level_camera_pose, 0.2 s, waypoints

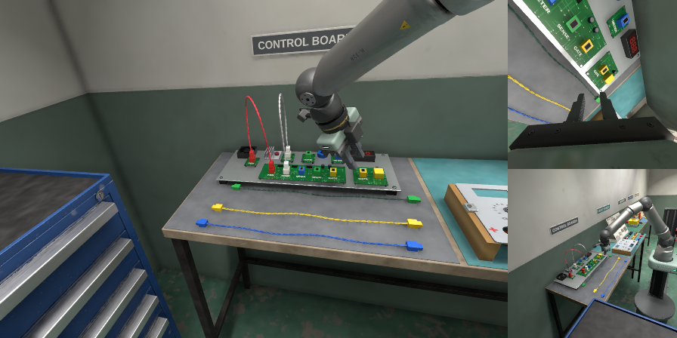R 219 320 568, 49 86 15, 61 -46 64, 28. Base. Camera 438, -5 49 87, 100 10 0
R555580392549586515561454564028 B500500500

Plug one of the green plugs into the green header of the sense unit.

R569583389558581495538477590028
